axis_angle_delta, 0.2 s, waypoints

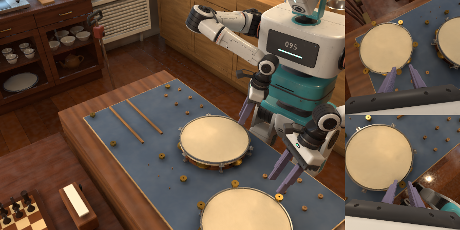R 322 -63 84, 16 -23 -96, -83 -56 0, 36. L 538 232 116, 36 -21 -91, -50 -86 0, 44. Base. Camera 1224 536 953, -52 -58 -62, -72 69 -5

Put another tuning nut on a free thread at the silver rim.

right position: 1.5 -2.8 2.0; rotation: 0.35 0.60 -0.72 0.5
left position: 0.7 -2.1 0.0; rotation: 0.57 0.76 0.31 0.6
